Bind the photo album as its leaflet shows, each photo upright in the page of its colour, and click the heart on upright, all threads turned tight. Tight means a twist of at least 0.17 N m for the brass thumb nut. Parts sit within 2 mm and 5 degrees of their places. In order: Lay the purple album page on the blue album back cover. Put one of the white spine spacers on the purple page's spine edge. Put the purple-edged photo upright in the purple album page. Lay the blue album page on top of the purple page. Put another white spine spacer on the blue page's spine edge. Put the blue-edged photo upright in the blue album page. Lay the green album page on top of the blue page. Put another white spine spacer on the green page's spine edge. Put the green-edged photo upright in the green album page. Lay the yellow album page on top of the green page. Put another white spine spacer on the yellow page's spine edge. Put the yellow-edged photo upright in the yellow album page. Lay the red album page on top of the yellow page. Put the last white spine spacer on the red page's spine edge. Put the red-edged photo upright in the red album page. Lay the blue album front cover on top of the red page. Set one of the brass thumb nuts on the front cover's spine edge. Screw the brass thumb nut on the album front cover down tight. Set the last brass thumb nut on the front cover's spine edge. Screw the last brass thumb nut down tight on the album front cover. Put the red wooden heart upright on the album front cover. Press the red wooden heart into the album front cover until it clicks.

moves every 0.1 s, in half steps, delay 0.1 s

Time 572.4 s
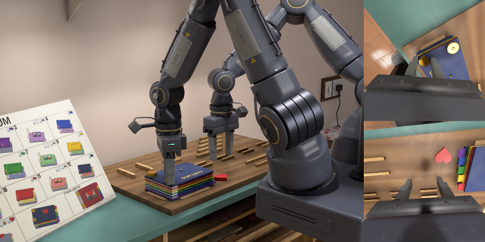C514 R529614601500600499429500430060e585502614 L491613548500600500471500596031e525487525

L502498500498376500500
L502500500500378500500
L502500500500376500500e525508551
L502498500500378500500
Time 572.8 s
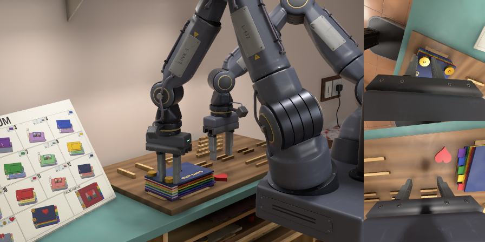C514 R529614601500600499429500430060e585502614 L491613548500600500407500537031e530487534

L502498500500378500500
L502498498500376500500e530518556
L502500498500378500500
L502498500500376500500
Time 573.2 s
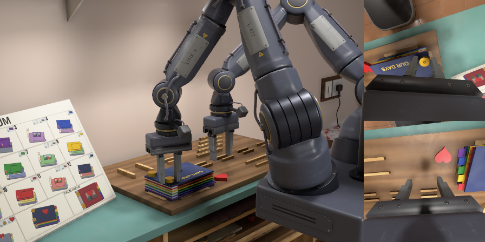C514 R529614601500600499429500430060e585502614 L491613548500600500413500451031e536490545

L504500499500376500500e531530560
L502498500500376500500
L502500500500376500500e529540561
L502498498500376500500
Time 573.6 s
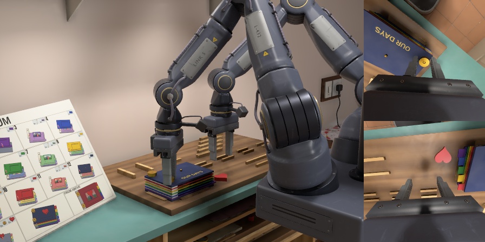C514 R529614601500600499429500430060e585502614 L491613548500600500483500401031e543495557

L502500498500378500500e524544553
L502500498500378500500
L502500500500378500500e521548548
L502498500500378500500
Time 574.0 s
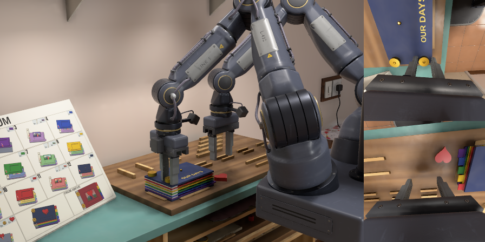C514 R529614601500600499429500430060e585502614 L491613548500600500567500425031e548504568

L502498500500378500500e516546540
L502498498500378500500
L502500498500394502469e510540527
L502500498500474502500
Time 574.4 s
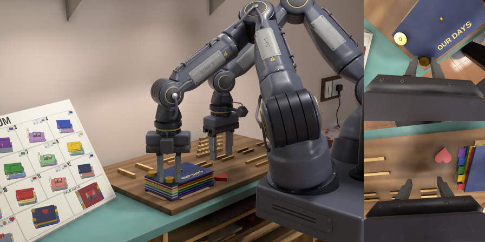C514 R529614601500600499429500430060e585502614 L491612548500600500600500504031e552513576

L502500500500564500500e492480485
L502498498500614500500
L502498498500622500500e483460466
L502498500500622500500
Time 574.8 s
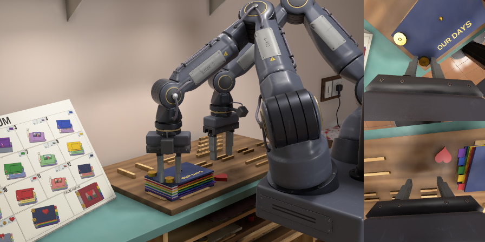C514 R529614601500600499429500430060e585502614 L491613548500600500598500481031e551511574

L502498500500624500500e478460461
L500498500500624500500
L502498498500624500500
L502498498500624500500e473462447
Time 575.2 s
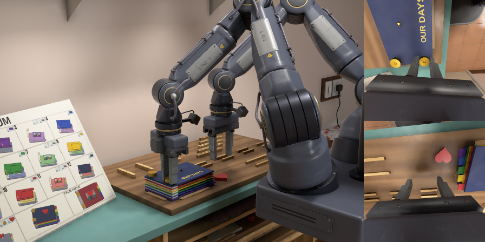C514 R529614601500600499429500430060e585502614 L491613548500600500547500412024e547502566

L502498498500624498500
L502498500500624500500
L502498500500624500500e470472446
L502498500502626500500
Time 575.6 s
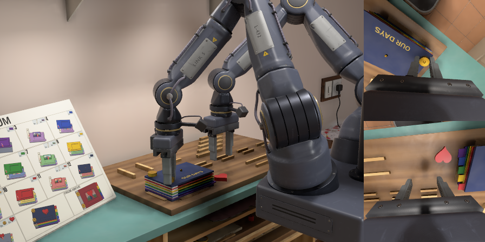C514 R529614601500600499429500430060e585502614 L491613548500600500461500408024e541494554

L502498500502624500500e468480446
L502498500500624500500
L502498500500622500500
L502498500500624500500
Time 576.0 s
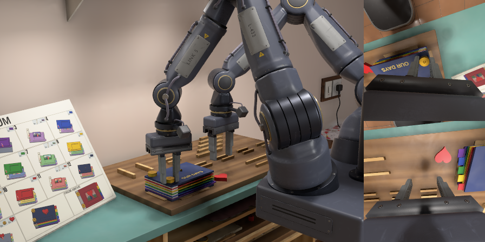C514 R529614601500600499429500430060e585502614 L491613548500600500404500474024e535489543

L502498500502622500500e471492453
L502498500502624500500
L502498500500624500500
L502498500500622500500
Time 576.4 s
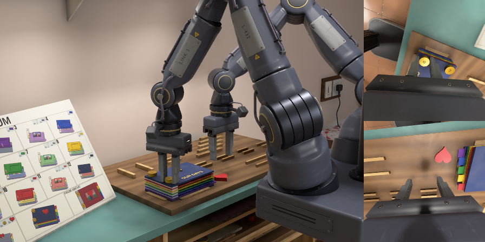C514 R529614601500600499429500430060e585502614 L491613548500600500419500559024e529487533

L502498500502622500500e476500461
L502498500502626500500
L502498500500614500500
L502498500500572500500
